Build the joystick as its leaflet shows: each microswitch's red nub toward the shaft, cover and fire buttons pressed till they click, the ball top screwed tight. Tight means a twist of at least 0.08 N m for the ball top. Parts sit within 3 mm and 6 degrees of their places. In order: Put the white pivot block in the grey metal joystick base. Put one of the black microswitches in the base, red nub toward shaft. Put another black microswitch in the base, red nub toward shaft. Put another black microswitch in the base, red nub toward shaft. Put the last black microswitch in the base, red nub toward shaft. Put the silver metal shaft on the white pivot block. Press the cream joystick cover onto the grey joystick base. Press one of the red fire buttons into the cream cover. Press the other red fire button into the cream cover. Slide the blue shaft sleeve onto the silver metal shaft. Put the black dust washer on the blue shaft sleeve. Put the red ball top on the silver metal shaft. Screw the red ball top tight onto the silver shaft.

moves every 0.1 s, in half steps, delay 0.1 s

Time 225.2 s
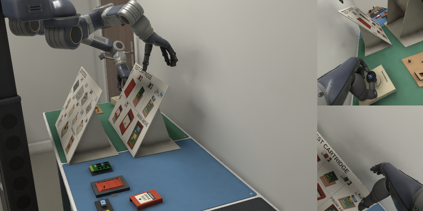C520 R496585606500600500580500559096t515488623i521606624m504606625r487607622l472604602e444542653 L449646724490599490445503584019t517477606i517430608m506456566r490458559l478459553e376563739

Lt499499499i501505498
hold
hold
L498508499502500497500
L498518499504500495500
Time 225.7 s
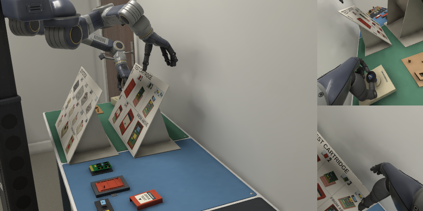C520 R496585606500600500580500559096t515488623i521606624m504606625r487607622l472604602e444542653 L450647724491599490445503584019t516478606i517431608m506456566r490458559l478459553e375564739

L497522498504500495500
L498522499505500494500
L500522497505500494500e497510498
L498518496504500495500i501504499e501506498
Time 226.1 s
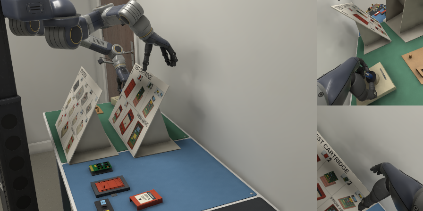C520 R496585606500600500580500559096t515488623i521606624m504606625r487607622l472604602e444542653 L450652724495600493445503584019t516478606i517431608m506456566r490458559l478459553e374567739

L497508498502500497500t500499500i500501500
L498500499t500501500i500499500
Lt500503500i500498500
L500492497t499504500i499496500
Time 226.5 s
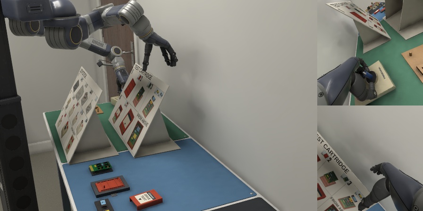C520 R496585606500600500580500559096t515488623i521606624m504606625r487607622l472604602e444542653 L449654724497600494445503584021t516478606i517430608m506456566r490458559l478459553e373567739

L500476497t500504500i499494500m500500503r500500502l500501502
L498458499m500500506r500502503l500501504
L498454499m500500506r500503504
L498458499m500500505r500502503e494474505
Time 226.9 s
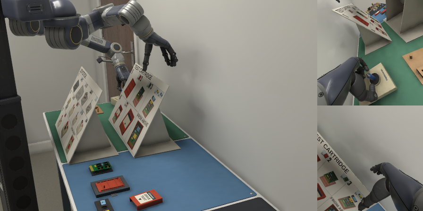C520 R496585606500600500580500559096t515488623i521606624m504606625r487607622l472604602e444542653 L450646724497600494445503584027t516482607i516424608m506456571r490460562l478460556e372563740

L500474497m500500503r500500502l500500502e500482503
L500492497m500500502r500500502e503494500
Lr500500502
Lr500499502l501501502
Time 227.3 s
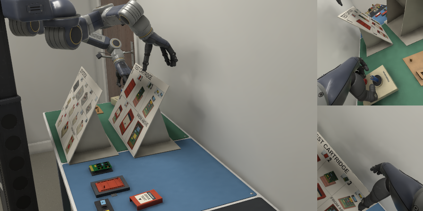C520 R496585606500600500580500559096t515488623i521606624m504606625r487607622l472604602e444542653 L450643724497600494445503584027t516482607i516424608m506456574r490461564l478460558e371560741

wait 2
Lt500500501i500499502m500500501
Lt501504508i500493510m500499512
Lt502514515i502482516m499486535
Lt499523516i505475514m499463547
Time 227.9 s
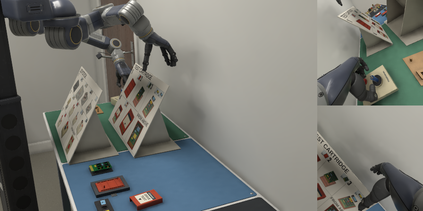C520 R496585606500600500580500559096t515488623i521606624m504606625r487607622l472604602e444542653 L450643724497600494445503584029t516483609i516421611m506457577r490460566l479461560e371560741

Lt497525508i507480506m500443537
Lt499516501m501457518
Lt499508498i503498499m501473502
Lm501488499
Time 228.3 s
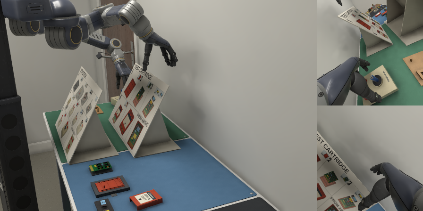C520 R496585606500600500580500559096t515488623i521606624m504606625r487607622l472604602e444542653 L450643724497600494445503584095t515510623i522397625m506403626r490460566l479461560e371560741

Lt500501500
hold
hold
hold
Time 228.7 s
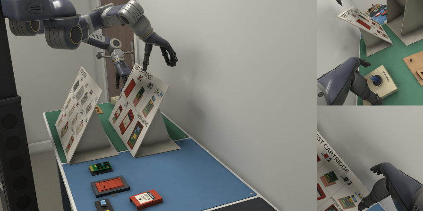C520 R496585606500600500580500559096t515488623i521606624m504606625r487607622l472604602e444542653 L450643724497600494445503584096t515512623i523399626m506394625r490460566l479461560e371560741

hold
L479492484500506500500t500496501i501499499m500502500
L455488466501512498500t500485501i501507499m500511500
L433490452501516498500t500483501i501508499m500513500e454480511
L419496442501522498500t499486500i500507499m500513500e448478509
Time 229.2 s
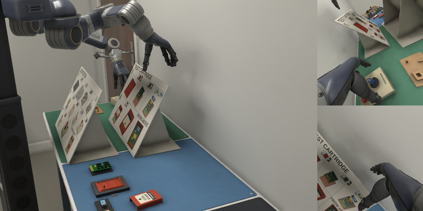C520 R496585606500600500580500559096t515488623i521606624m504606625r487607622l472604602e444542653 L445642721497600495449503586093t516507624i524401626m506397625r490460566l479461560e367559742

L412500437501524498500t499487500i500509499m500512500e448484506
L412504437503524500500t500492500i500513500m500512500e452484504
L411506438503524500500t500492500i500512500m500511500e456484502
L411506438501522498500t500494500i500500501m500501500l500500499e456490499
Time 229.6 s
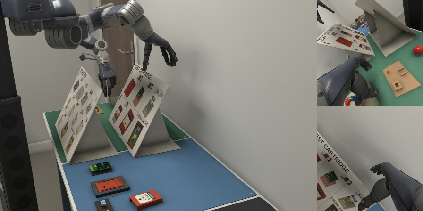C520 R496585606500600500580500559096t515488623i521606624m504606625r487607622l472604602e444543653 L424643706498600498467502594057t515488624i524417625m506416625r490460566l479461560e353553744

L411506438501522498500t500498500i500502500m500502500l500501500e457492498
L410510440501524498500t500499500i500502500m500501500l500500499e462492497
L409512442500524500500t500497500i500506499m500505500r500499498l500500498e468494496
L412514444500524500500t500501500i500501500m500500501r500500501l500499500e472494497
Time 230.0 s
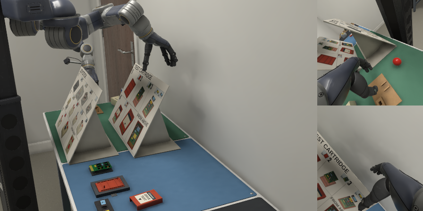C520 R496585606500600500580500559096t515488623i521606624m504606625r487607622l472604602e444542653 L404645694499600499484501599050t515485624i524420625m506419625r490460566l479461559e343551743

L422516451501520498500t500495500i500502500m500502500r499500500l501500500e481498496
L434516461501518498500t500501500i500500501r500500501l500500501e472512494
L453514472500512500500i500501500e472520494
L470512483500508500500l500500501e484518495
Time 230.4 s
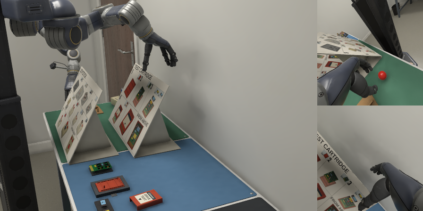C520 R496585606500600500580500559096t515488623i521606624m504606625r487607622l472604602e444542653 L388648684500600500499500600046t515483624i524422626m506422625r490460566l479461559e337553742

L483508490i500500499
L490504493500502500500i500499500
L495504496
hold
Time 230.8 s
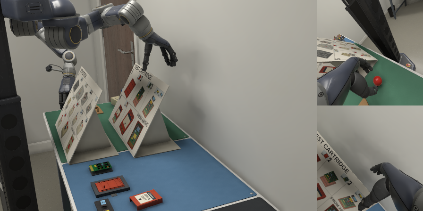C520 R496585606500600500580500559096t515488623i521606624m504606625r487607622l472604602e444542653 L384650683500600500502500600048t515484624i524422625m506422625r490460566l479461560e336554742

hold
L500498497
hold
hold
hold
hold
L500500497
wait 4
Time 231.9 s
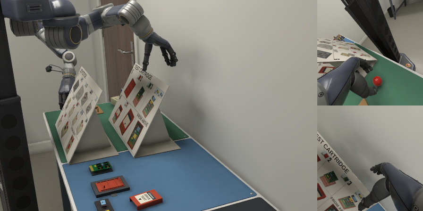C520 R496585606500600500580500559096t515488623i521606624m504606625r487607622l472604602e444542653 L384650683500600500502500600048t515484624i524421626m506422625r490460566l479461560e336554742

hold
L503512500
L502526501e496534495
L502532501e489544492
L500532500e493538492
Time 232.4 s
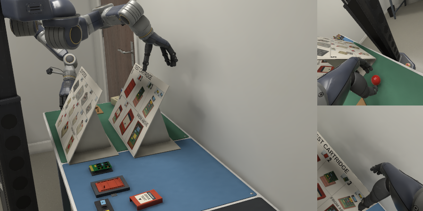C520 R496585606500600500580500559096t515488623i521606624m504606625r487607622l472604602e444543653 L385654683500600500502500600048t515484624i524421626m506422625r490460566l479461560e336558741

L498528499
L500524497
hold
L500504497
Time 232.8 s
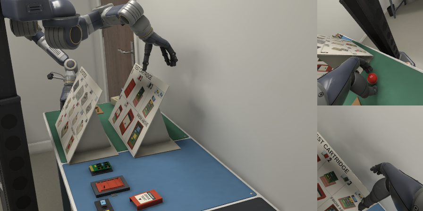C520 R496585606500600500580500559096t515488623i521606624m504606625r487607622l472604602e444543653 L385660683500600500502500600048t515484624i524421626m506422625r490460566l479461560e335565740

L498500499
Lt500495500i500505500m500505500
hold
Li500505500m500505500
Lt500496500i500505500m500505500
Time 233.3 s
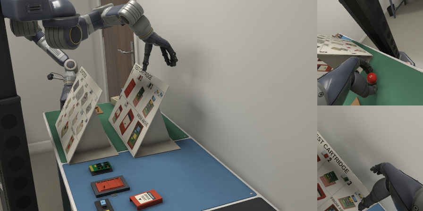C520 R496585606500600500580500559096t515488623i521606624m504606625r487607622l472604602e444543653 L385660683500600500502500600040t515480624i524426626m506426625r490460566l479461560e335565740

Li500505500m500505500
Lt500496500i500506500m500505500
Lt500496500i500506500m500505500
Lt500496500i500506500m500505500
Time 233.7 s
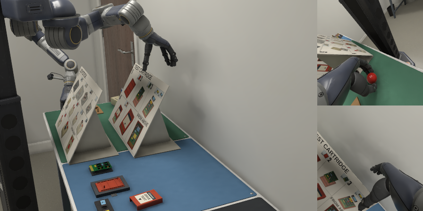C520 R496585606500600500580500559096t515488623i521606624m504606625r487607622l472604602e444543653 L385660683500600500502500600032t515478624i524431626m506431625r490460566l479461560e335565740

Lt500498500i500502500m500501500
Lt501493499i499503499m500501499r500500499l500500499
Lt501488497i499504498m500503498r500500497l500500497
Lt501487497i499505498m500504498l501500497
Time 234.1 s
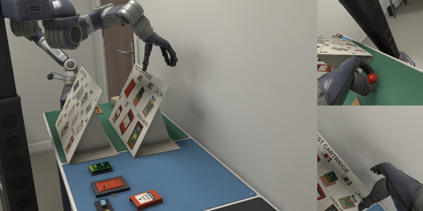C520 R496585606500600500580500559096t515488623i521606624m504606625r487607622l472604602e444543653 L385660683500600500502500600029t515476625i524433626m506433625r490459565l479461559e335565740

Lt501487497i499507498m500506498r500500497
Li499508498r500500497l501499498
Ll500500498
Lr499500497l500500498
Lr499500497l500500498
L501488498
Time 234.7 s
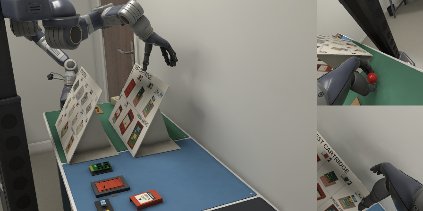C520 R496585606500600500580500559096t515488623i521606624m504606625r487607622l472604602e444543653 L385660683500600500502500600028t515476624i524433625m506433625r490460559l479460554e335565740

L506470502500498500500r500499497l500499498
L523454510500492500500
L544444521500486500500
L565444534500480500500r500499499l500499499e518470509
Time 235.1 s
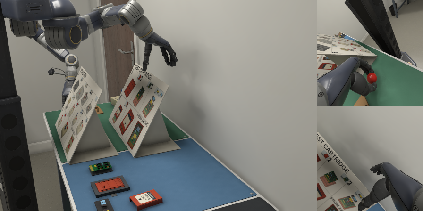C520 R496585606500600500580500559096t515488623i521606624m504606625r487607622l472604602e444543653 L390651686501600500496500600028t515476624i524433625m506433625r490459557l478459552e334560741

L576448542500478500500
L582452547500478500500
L584458551500476500500r500498499l500499499e532494507
L585464554500476500500e538488509
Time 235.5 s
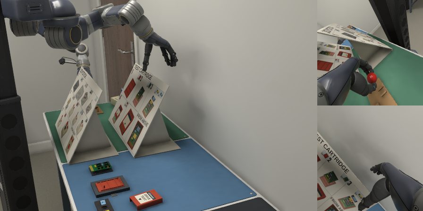C520 R496585606500600500580500559096t515488623i521606624m504606625r487607622l472604602e444542653 L408641696500600499479501598028t515476624i524433625m506433625r490458556l478458551e340556742

L585468554501478498500
L585470556501478498500
L587474558501476498500e549496504
L587478558501476498500e558494503
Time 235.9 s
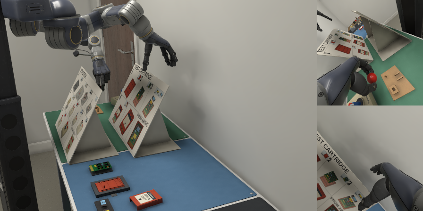C520 R496585606500600500580500559096t515488623i521606624m504606625r487607622l472604602e444542653 L428634709500600499462501592028t515476624i524433625m506433625r490457556l478458551e350555744

L586482559503476500500e557500500
L578488553500480500500e557508498
L565494544500484500500
L547502530501488498500
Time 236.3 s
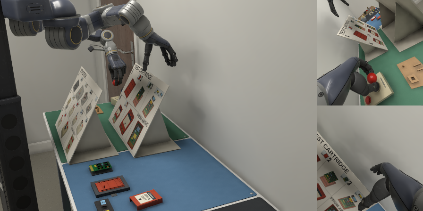C520 R496585606500600500580500559096t515488623i521606624m504606625r487607622l472604602e444543653 L445632721500600499448501585028t515476624i524433625m506433625r490457556l478458551e362556743

L524510515501492498500
L508512506
L500510500
L498506499503500500500
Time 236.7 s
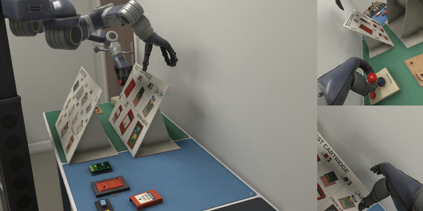C520 R496585606500600500580500559096t515488623i521606624m504606625r487607622l472604602e444543653 L449634724500600499445501583028t515476624i524433625m506433625r490457556l478458551e365559742

hold
hold
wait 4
L500506497
L501512496
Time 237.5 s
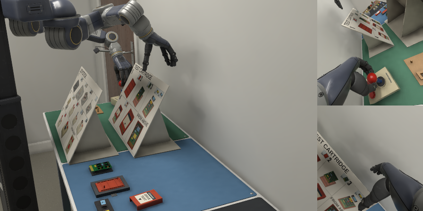C520 R496585606500600500580500559096t515488623i521606624m504606625r487607622l472604602e444543653 L449635724500600500445500583028t515476624i524433625m506433625r490457556l478458551e365559742

L500514497
L498512499
hold
hold
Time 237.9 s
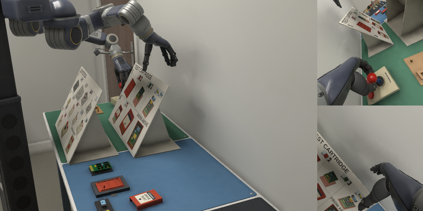C520 R496585606500600500580500559096t515488623i521606624m504606625r487607622l472604602e444543653 L449638723500600500445500583028t515476624i524433625m506433625r490457556l478458551e365561742

hold
L500502497
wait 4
Le494528495
Le487552490
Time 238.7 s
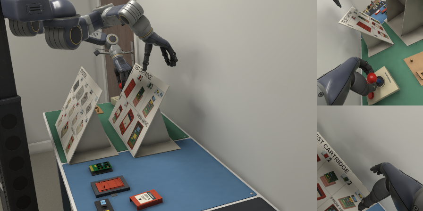C520 R496585606500600500580500559096t515488623i521606624m504606625r487607622l472604602e444543653 L449638723500600501445500583028t515476624i524433625m506433625r490457556l478458551e365563742

Le488560486
Le492558484
Le496556482
Le498546483
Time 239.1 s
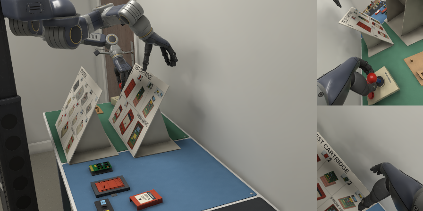C520 R496585606500600500580500559096t515488623i521606624m504606625r487607622l472604602e444542653 L449638723501600500445500583028t515476624i524433625m506433625r490457556l478458551e362575739

hold
hold
L498500499500500500500
hold
hold
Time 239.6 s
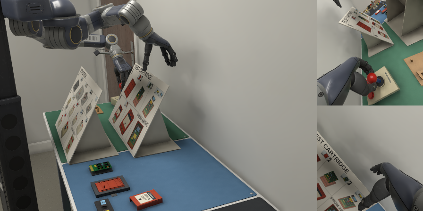C520 R496585606500600500580500559096t515488623i521606624m504606625r487607622l472604602e444542653 L449638724501600500445500583028t515476624i524433625m506433625r490457556l478458551e362578738

L498500496500524500500t500485496i499509498m500507498
L498500496500552500500t500484496
L500502497500572500500
L501502498500582500500e595474484
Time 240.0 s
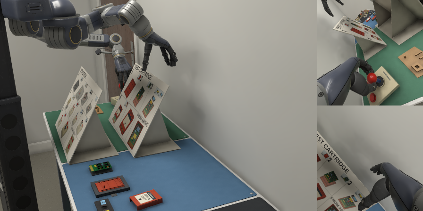C520 R496585606500600500580500559096t515488623i521606624m504606625r487607622l472604602e444542653 L449638723501600500468500595027t515475624i524433625m506433625r490457556l478458551e367577737

L500500497502576501500
L500500497502560501500
L498500499500534500500
L497500498500512500500
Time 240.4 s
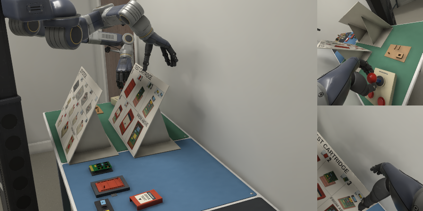C520 R496585606500600500580500559096t515488623i521606624m504606625r487607622l472604602e444542653 L449638723501600500519500598027t515475624i524433625m506433625r490457556l478458551e385572733

hold
hold
L500500497500498500500t501488497i499507498m500506498
Lt500496499i500502499m500502499
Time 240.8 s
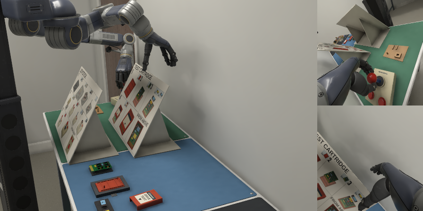C520 R496585606500600500580500559096t515488623i521606624m504606625r487607622l472604602e444542653 L449638723501600500519500598027t515475624i524433625m506433625r490457556l478458551e385572733

L498500499500498500500t500501500i500499500m500499500
L497500500500494500500t500502500i500497500m500498500
L497500500500470500500t500503500i500496500m500496500
L498500499500442500500t500504500i500496500m500496500e444514518
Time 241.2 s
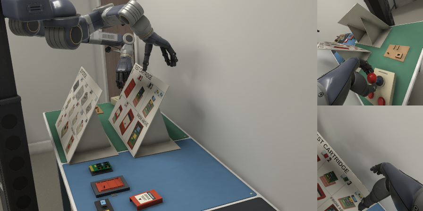C520 R496585606500600500580500559096t515488623i521606624m504606625r487607622l472604602e444542653 L449638724500600500509500600032t515478624i524430625m507431625r490457556l478458551e382573734

L497498500500420500500t500504500i500495500m500494500r500502504l501502503
L496498499500404500500t500502500i499496500l501503504e400524517
L497498498501396498500r500502507l500502504
L498498496500398497500l501502503e403518502
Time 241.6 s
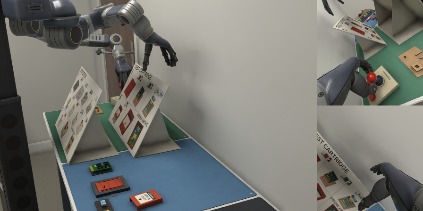C520 R496585606500600500580500559096t515488623i521606624m504606625r487607622l472604602e444542653 L449638724500600501443499582041t514481624i524425625m507425625r490459560l478460554e361578738

L500498497500406497500l501502503
L500498497500412500500r500500502l501501503
L499500494498418499500r500500502e457522488
L499500494498420499500e470554470
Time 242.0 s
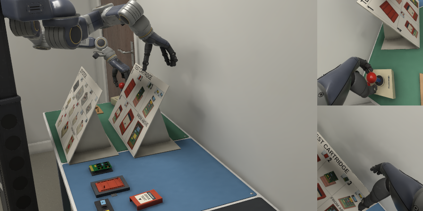C520 R496585606500600500580500559096t515488623i521606624m504606625r487607622l472604602e444542653 L449638724500600500404500528041t514481624i524425625m507425625r490459564l479462558e347581737

L500498497500420500500r500500502l500500501
L498498499500416500500r500501501e505556466
L500500497500410500500l500499501
L501498498500404500500
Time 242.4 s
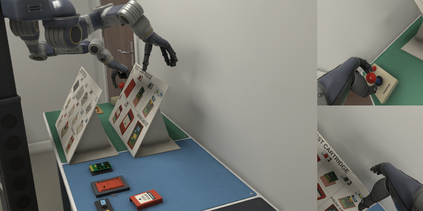C520 R496585606500600500580500559096t515488623i521606624m504606625r487607622l472604602e444543653 L449638723501600500407501464041t514481624i524425625m507425625r490460566l479462559e346594729

L500498500502400501500e568548463
L500500500500396503500
L498502499500394503500e598524469
L497504498500396503500e602504477
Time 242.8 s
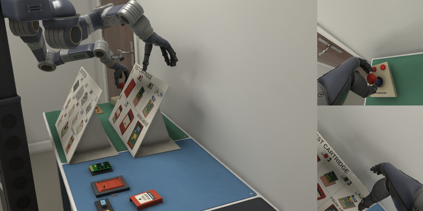C520 R496585606500600500580500559096t515488623i521606624m504606625r487607622l472604602e444542653 L449638724502600499450500414041t514481624i524425625m507425625r490460566l479461559e357602722

L497502498500396503500e602492477
L497498498500412503500t501495500i500505500m500505500
L495498496500440503500
L497500498500458503500m500505500e542488491
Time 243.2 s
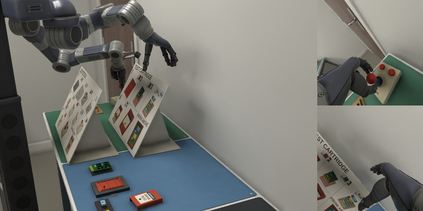C520 R497585606500600500580500559096t515488623i521606624m504606625r487607622l472604602e444542653 L449638724502600500521500402034t515478624i524429625m507429625r490460566l479461559e379602715

L500500497499466502500t500496500i500504500m500505500e540450530
L497500498499480502500i500504500m500505500e527444540
L493498502500500503500t500501500i500504500m499500500
L496498499499530502500t499500500i501500500m500501500e480486523
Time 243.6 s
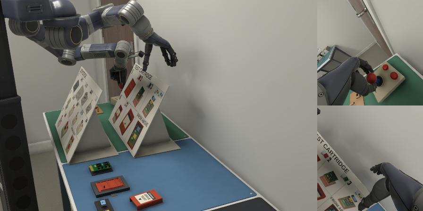C520 R496585606500600500580500559096t515488623i521606624m504606625r487607622l472604602e444543653 L449638724501600501535501406030t515477624i524432625m506432626r490460566l479461559e384594721

L498500499500558500500t500493499i500502500m500503499
L498500499500582500500t501486497i499504499m500506498r500500497l500500497e434486538
L497500498500598500500t501483496i499507498m500508497
L496498499500602500500t501485496r500500497l501500497
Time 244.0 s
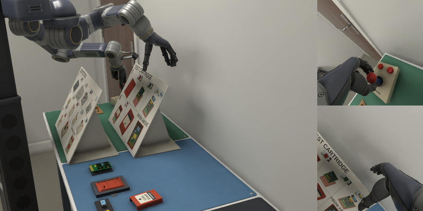C520 R496585606500600500580500559096t515488623i521606624m504606625r487607622l472604602e444542653 L449638724501600500477501403027t515474624i524432625m506432625r490460564l479461557e370591729

L498498499500604500500i499509498m500509498r500500497l501499498
L500498497500604500500m499509497r500500497l501499498e410458533
L500498497500602500500r500500497l500500498
L498498499498596499500i499508498r500500497l500500498e447434530
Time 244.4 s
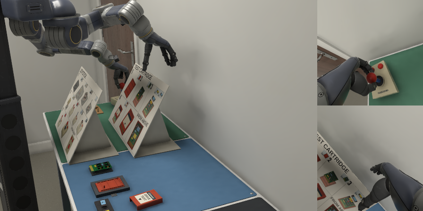C520 R496585606500600500580500559096t515488623i521606624m504606625r487607622l472604602e444542653 L449638724500600501415500448026t516475624i524433625m506433625r491460560l479460555e352583736

L498498499498586499500
L498498499498576499500t500485496i499507498m500507498r500499498l500499498
L499498502498566499500
L500498503500560500500
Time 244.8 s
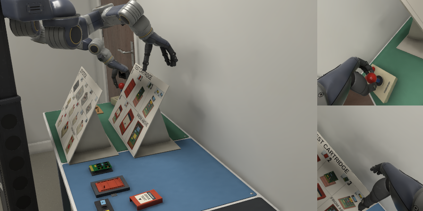C520 R496585606500600500580500559096t515488623i521606624m504606625r487607622l472604602e444542653 L449638724500600500400500505026t515475624i524433625m506433625r491460558l479459552e348568741

L502498501500560500500r499499499l500499499
L500498500500564500500
L501496498500570500500e526552485
L501496496500576500500r500499499
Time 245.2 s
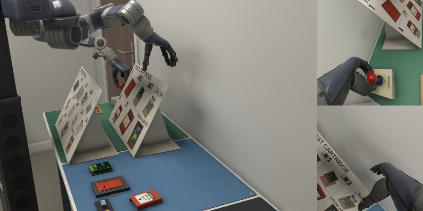C520 R496585606500600500580500559096t515488623i521606624m504606625r487607622l472604602e444542653 L449638724500600500414500551027t515475624i524433625m506433625r490459557l478458551e352573740

L500498497500586500500
L500498500501598498500
L501498498501604498500
L500498497502602501500e616474482
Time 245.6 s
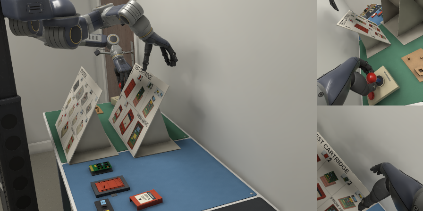C520 R496585606500600500580500559096t515488623i521606624m504606625r487607622l472604602e444542653 L449638724501600500460501591027t515475624i524433625m506433625r490458556l478458551e364576738

L500498497502590501500
L498498499502572501500e586472475
L498496499502540501500
hold
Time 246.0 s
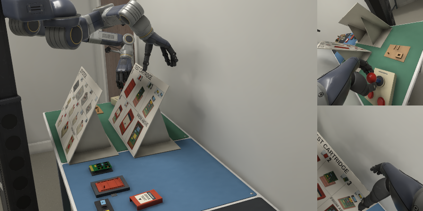C520 R496585606500600500580500559096t515488623i521606624m504606625r487607622l472604602e444542653 L449638724500600499519501598027t515475624i524433625m506433625r490458556l478458551e385570734

L496498499503502500500
hold
hold
hold
